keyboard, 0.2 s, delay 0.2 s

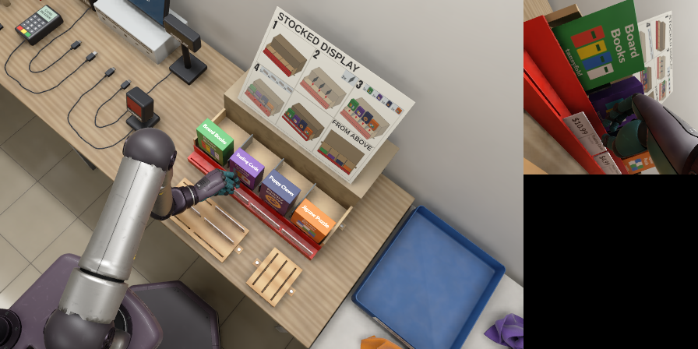R -10 1232 415, 70 71 -1, 49 -47 73, 9, tips 14 35 124, 24 59 125, 6 60 126, -10 40 61, -22 41 56. Base. Camera 1322, 6 94 35, 100 -7 0

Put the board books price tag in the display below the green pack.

> a9 f4 s32 k4 e1 j3 z8 ring 0 0 1 little 0 1 1
